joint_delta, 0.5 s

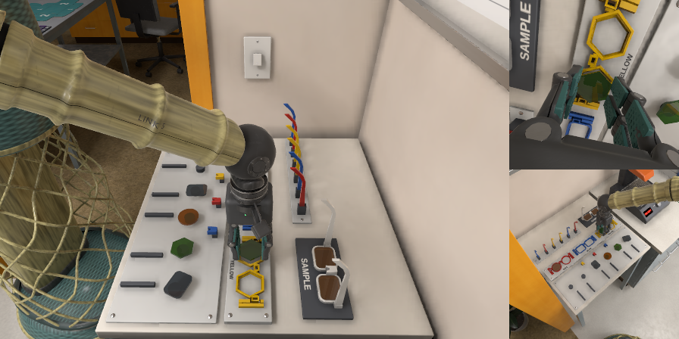R joints 114 24 39 88 -61 -54 -65, 835 -151 41, 1 0 -100, -95 -33 -1, 44. Torso joints 735. Base. Camera 990 -554 592, -26 72 -64, 94 34 0

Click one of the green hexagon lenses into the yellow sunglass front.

R493497497499497507498496 B500500500
